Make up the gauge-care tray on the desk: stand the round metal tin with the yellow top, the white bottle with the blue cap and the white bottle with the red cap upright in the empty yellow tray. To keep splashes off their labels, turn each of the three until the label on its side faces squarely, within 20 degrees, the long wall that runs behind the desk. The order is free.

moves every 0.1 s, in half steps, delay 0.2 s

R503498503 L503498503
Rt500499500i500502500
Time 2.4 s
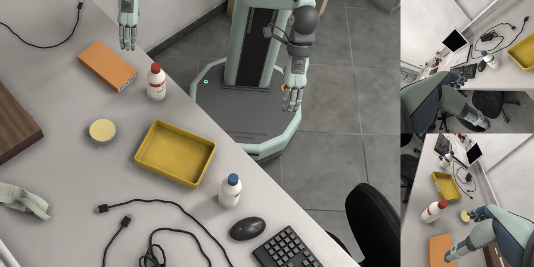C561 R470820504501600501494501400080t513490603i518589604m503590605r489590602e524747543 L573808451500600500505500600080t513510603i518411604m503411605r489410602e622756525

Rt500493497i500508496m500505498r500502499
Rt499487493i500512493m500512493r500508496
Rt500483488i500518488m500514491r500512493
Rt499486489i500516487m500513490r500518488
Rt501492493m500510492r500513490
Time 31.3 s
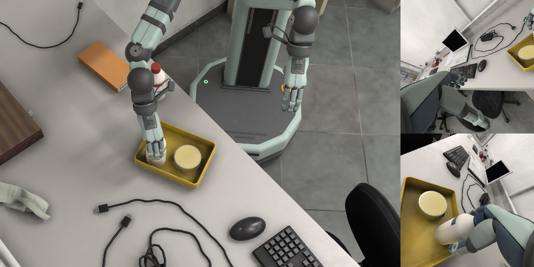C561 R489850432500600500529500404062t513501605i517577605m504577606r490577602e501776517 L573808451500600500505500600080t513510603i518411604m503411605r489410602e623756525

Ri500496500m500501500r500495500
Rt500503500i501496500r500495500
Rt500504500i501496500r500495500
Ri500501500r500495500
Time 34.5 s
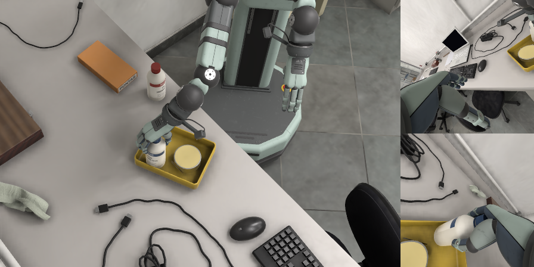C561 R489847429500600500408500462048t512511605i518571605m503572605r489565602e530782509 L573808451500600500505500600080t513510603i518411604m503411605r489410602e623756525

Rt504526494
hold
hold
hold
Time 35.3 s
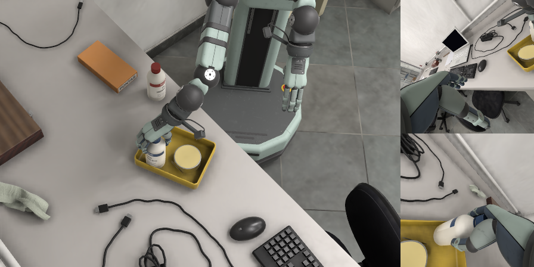C561 R489848430499600502408500462048t514511605i517571605m503572605r489565602e530783509 L573808451500600500505500600080t513510603i518411604m503411605r489410602e623756525

R503504506
hold
hold
Rt500520497i500486499m501495500
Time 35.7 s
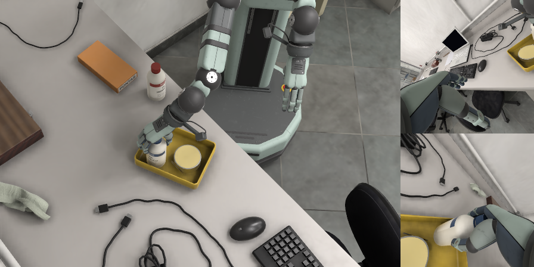C561 R490850431498600503408500462048t514511604i517571605m503571605r489565602e531783509 L573808451500600500505500600080t513510603i518411604m503411605r489410602e622756525

Rt500507500i500495500m500498500
Rt500499500i500501500m499500500
R501498504m500501500r500501500
Rt501500500i500501500r500502500
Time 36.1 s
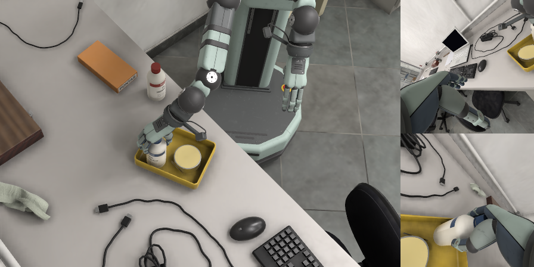C561 R490850430498600503408500462049t513509605i518572605m503572605r489565602e531783509 L573808451500600500505500600080t513510603i518411604m503411605r489410602e623756525

Ri500501500m500501500
Rt500498500i500503500m500503500r500504500
Rt500492500i500507500m500506500r500509500
Rt499489500i500509500m500509500r500513500
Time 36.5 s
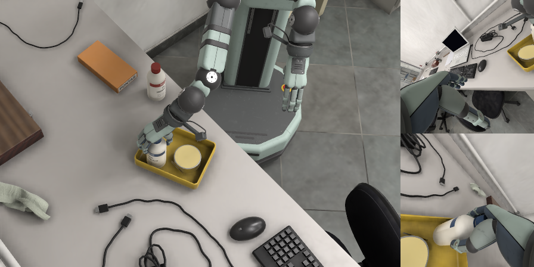C561 R490850431498600503408500462053t514508605i518574605m503574605r489566602e531783509 L573808451500600500505500600080t513510603i518411604m503411605r489410602e623756525

Ri500506500r500511500
Rt499496500i500502500
Ri500499500m501500500
Ri500498500m500498500
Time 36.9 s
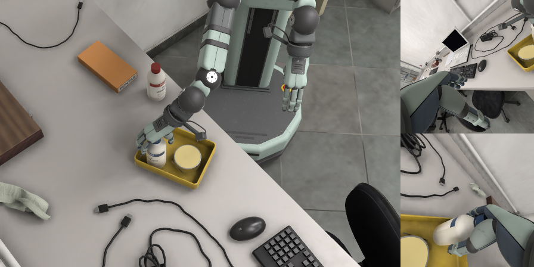C561 R490850431498600503408500462072t513498605i518583605m503582605r489580603e531783509 L573808451500600500505500600080t513510603i518411604m503411605r489410602e623756525

Rm500498500
hold
hold
R501474504500496500500t500498500i500502500m500502500r501503500
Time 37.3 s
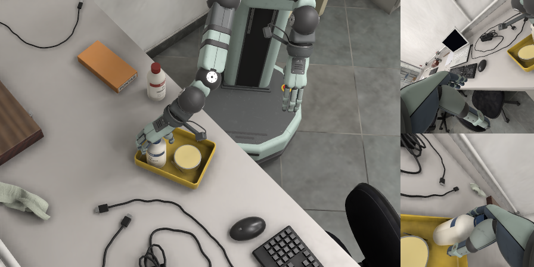C561 R490850431498600503408500462070t512498605i518581605m503581605r489581602e531783509 L573808451500600500505500600080t513510603i518411604m503411605r489410602e622756525

R497448508500490500500
R489432525500476500500i500502500
R481432547500460500500
R474442565499452499500
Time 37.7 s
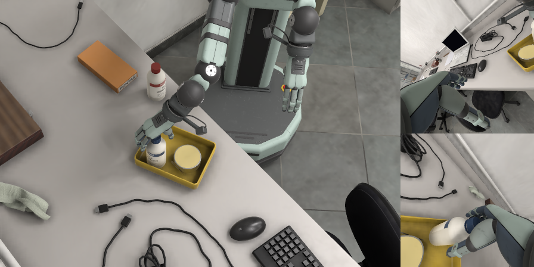C561 R488841432498600503412500453074t512496605i518583605m503583605r490583603e530775513 L573808451500600500505500600080t513510603i518411604m503411605r489410602e623756525

R467456578500450497500e470416572
R469470582501448499500e467432572
R476476581500448500500
R486478579499448499500
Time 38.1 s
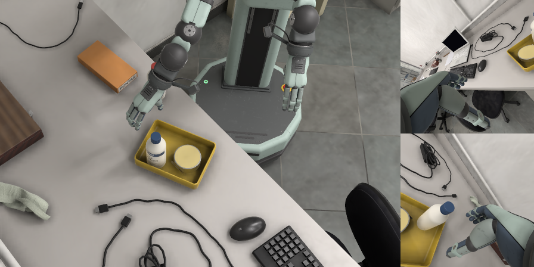C561 R482831448498600502436500423074t512496605i518583605m503583605r490583602e524756529 L573807451500600500505500600080t513510603i518411604m503411605r489410602e623756525

R494478582500448497500
R504478583501448499500
R514478582501448499500
R524480584501448499500e483480565
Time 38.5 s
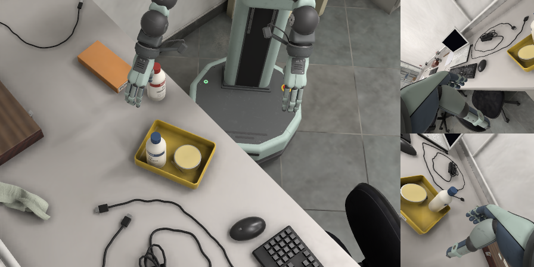C561 R480826467498600501476500403074t512496605i518583605m503583605r490583602e515746547 L572808451500600500505500600080t513510603i518411604m503411605r489410602e622756525

R531484582500448500500e503484548
R532496578500452500500e513490527
R529512569501456499500e510496507
R521528547501466499500e501504482
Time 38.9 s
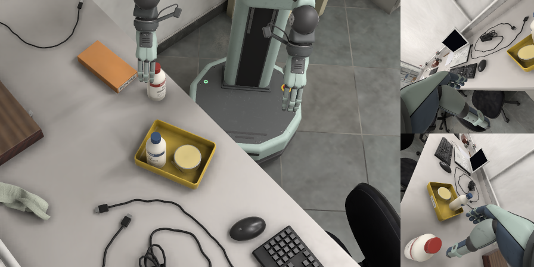C561 R485824483499600500510500400074t512496605i518583605m503583605r490583602e514742559 L573808451500600500505500600080t513510603i518411604m503411605r489410602e622756525

R510536524501476499500e493510467
R503524508501488499500e492510475
hold
R503498503500500500500
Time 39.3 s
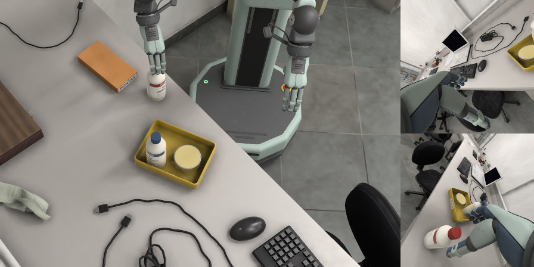C561 R487830489500600500529500404074t512496605i518583605m503583605r490583602e514743555 L572808451500600500505500600080t513510603i518411604m503411605r489410602e622756524

hold
R503502503
R503524500e503510466
R504548499e507520439
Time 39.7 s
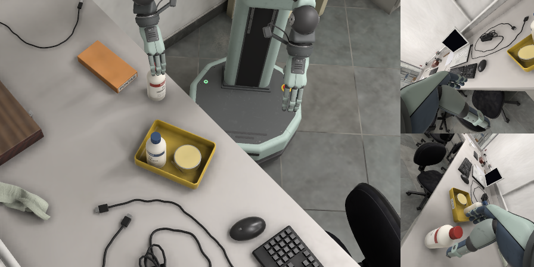C561 R488830490500600500529500404074t512496605i518583605m503583605r490583602e514743555 L573808451500600500505500600080t513510603i518411604m503411605r489410602e622756525

R504562499499498501500e502528434
R504564499e489528446
R501552501
R501538504
